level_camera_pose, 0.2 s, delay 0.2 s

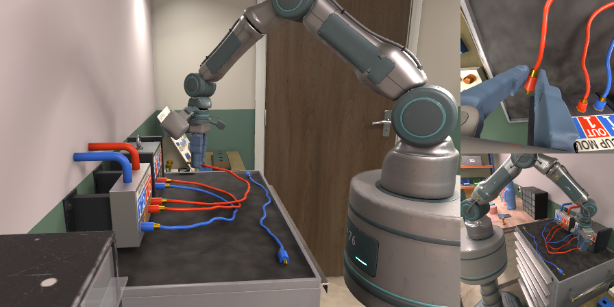R -109 305 1093, -7 100 -5, -25 -6 -97, 17. Camera 1336, 0 24 97, 100 0 0
R473576523493600495475494403017

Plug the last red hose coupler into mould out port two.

R459580515492600496507497400011
